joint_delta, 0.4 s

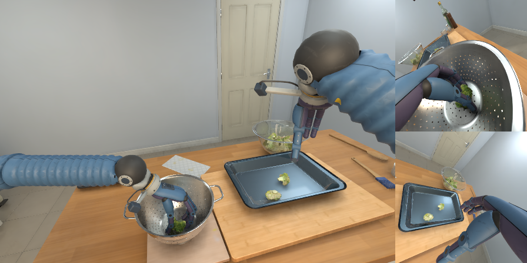R joints 108 26 -65 88 -115 101 -125, 806 -58 312, 0 0 -100, 100 0 0, 116, tips 15 -27 139, 23 111 142, 6 111 142, -11 112 137. L joints 122 65 -109 125 97 -49 24, 605 214 50, -12 -15 -98, -77 63 -1, 43, tips 15 -8 144, 23 -67 142, 6 -64 141, -11 -64 138. Torso joints 257. Camera 335 -81 559, 73 52 -43, 55 -83 -7

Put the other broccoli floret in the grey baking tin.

R500501500501500500500500 L539491513491521470527483t499490501i499508498m500501500r501503499
